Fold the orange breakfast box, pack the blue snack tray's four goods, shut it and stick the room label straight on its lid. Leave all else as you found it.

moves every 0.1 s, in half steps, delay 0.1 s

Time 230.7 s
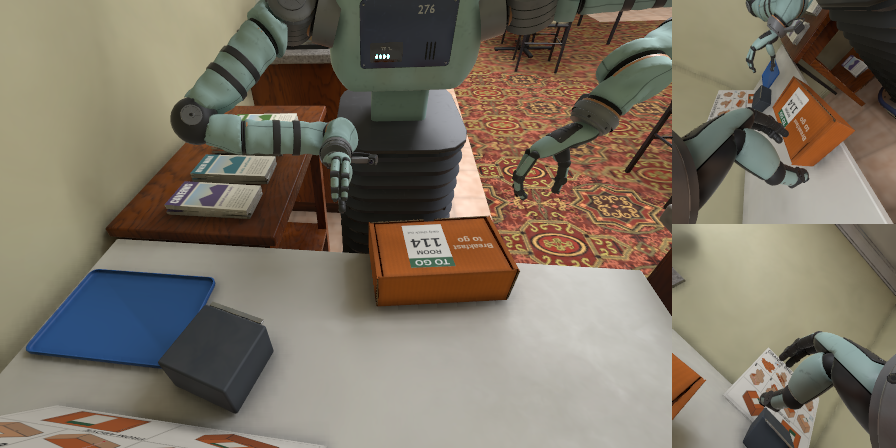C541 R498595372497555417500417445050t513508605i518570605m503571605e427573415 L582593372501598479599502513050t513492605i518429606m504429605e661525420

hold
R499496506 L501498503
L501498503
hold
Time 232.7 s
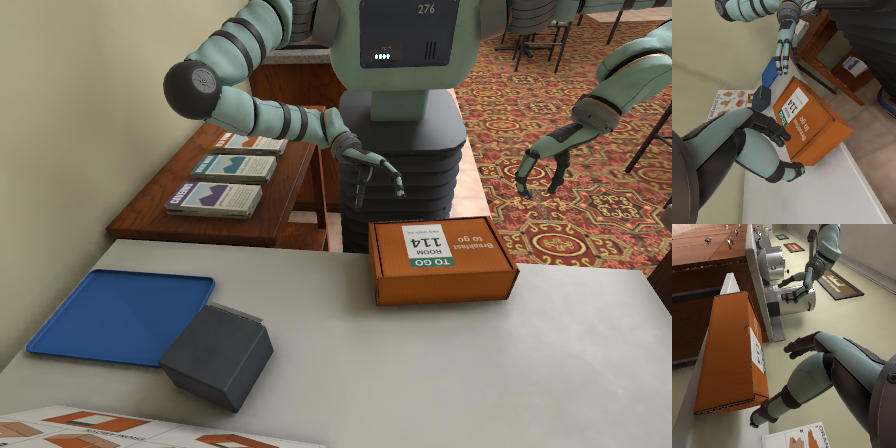C541 R517608390508570429581454464081t512489603i518589604m503589605e442548393 L582593372501598479599502514034t512484604i517437605m504437605e661525420

R526518516506474525500
R532524513508474526500
R539530509507474527500 L497498498
R539534505507474527500e579462473 L481508474500504500500
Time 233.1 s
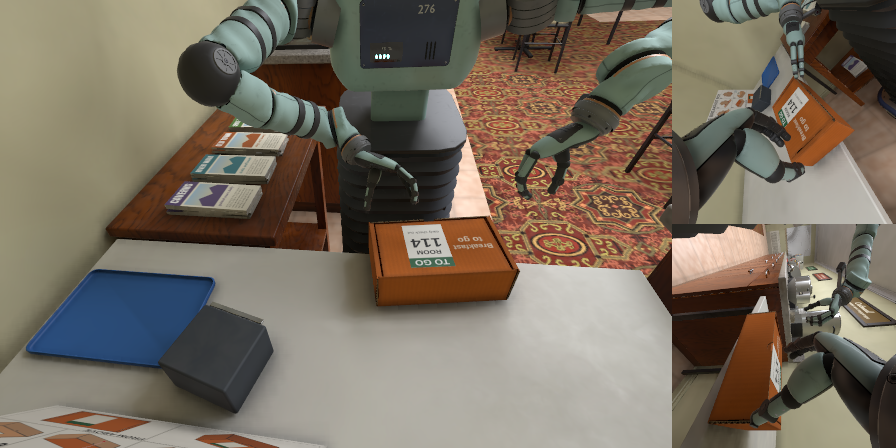C541 R524614392507574433594473481081t512489603i518589604m503589605e454542387 L582593372501598479599502514034t512484604i517437605m504437605e661525420

R539534501508474526500e583458478 L466520449500508500500
R538534495508474526500e579460485 L460524436500510500500
R535532496506474525500e581460490 L456524434500510500500
R532528498506474525500 L455522435497512501500
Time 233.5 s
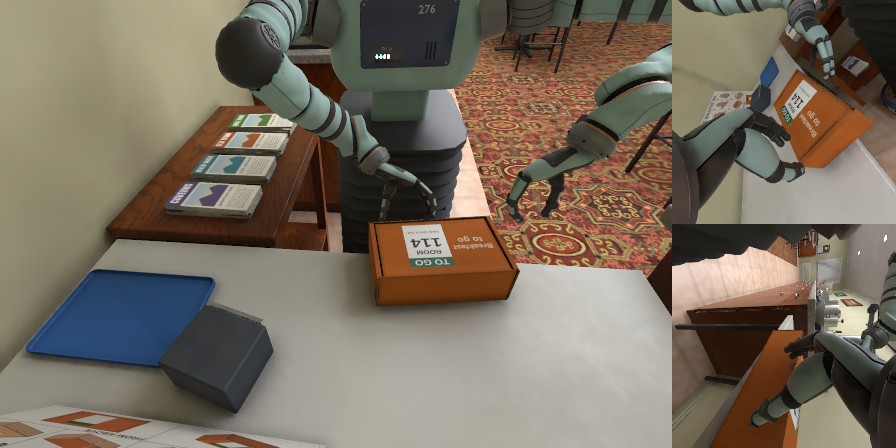C541 R533623391505578438600493500081t512489603i518589604m503589605e472534384 L574599358499598481600502507034t513484604i517437605m504437605e654533406

R528522496507476523500 L456522438497512501500
R520514482505486515500 L456522438498510499500
R513508468 L459520440498510499500
R508504460502506501500 L473512463
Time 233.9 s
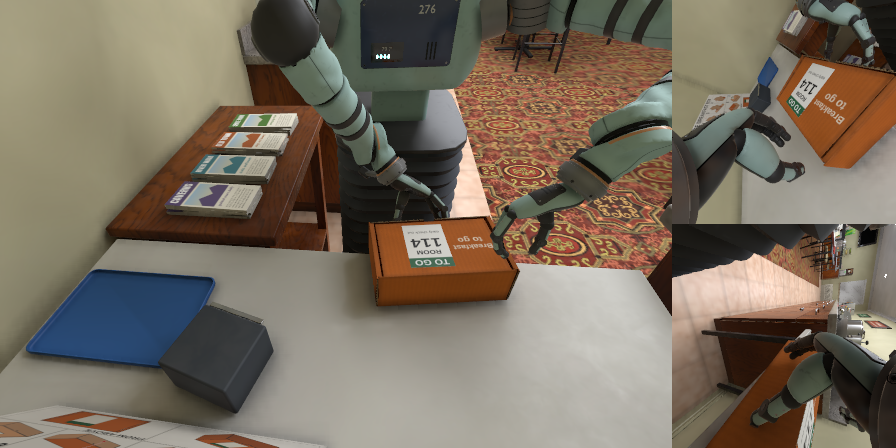C541 R538627387503581441599505511081t512489603i518589604m503589605e482528384 L565604344497598480600502498034t513484604i517437605m504437605e643542395

R504500458500512500500e504494500
R504496458498512499500e506492501
R504496458498512499500e504494500
R503496457500514500500 Le496494495
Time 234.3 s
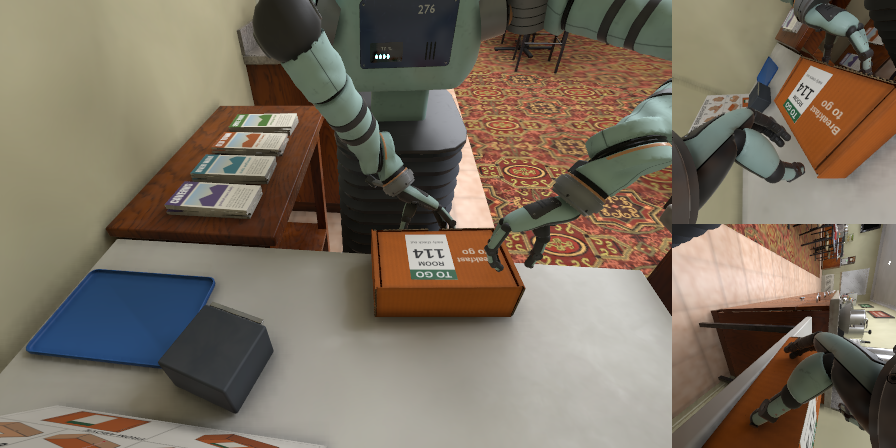C541 R539627377497581441600505502081t513489603i518589604m503590605e483527384 L564604343497598480600502497034t513484604i517437605m504437605e642543394

R502498459500512500500
R501496475500508500500
hold
hold
